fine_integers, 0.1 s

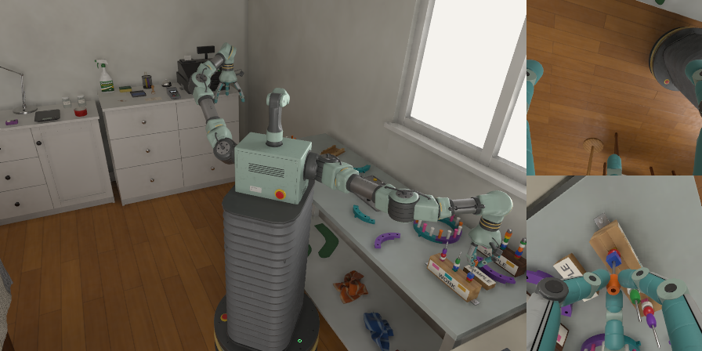R -116 -785 152, 0 0 -100, 27 96 0, 11, tips 0 -14 147, 11 7 147, -12 7 147. L 498 414 398, 0 0 -100, 0 -100 0, 142, tips 0 82 147, 71 -41 147, -71 -41 147. Base. Camera -1323 -427 1044, 82 29 -49, 34 -94 2
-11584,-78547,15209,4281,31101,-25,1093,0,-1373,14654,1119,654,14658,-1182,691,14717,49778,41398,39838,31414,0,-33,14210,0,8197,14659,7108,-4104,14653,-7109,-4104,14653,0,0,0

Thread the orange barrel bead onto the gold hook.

-11692,-78548,12364,4292,31095,-26,0,0,-1077,14548,647,380,14440,-786,470,14545,49768,41373,39864,31415,-1,-30,14210,0,8201,14657,7109,-4105,14653,-7109,-4104,14653,-13,-3,1
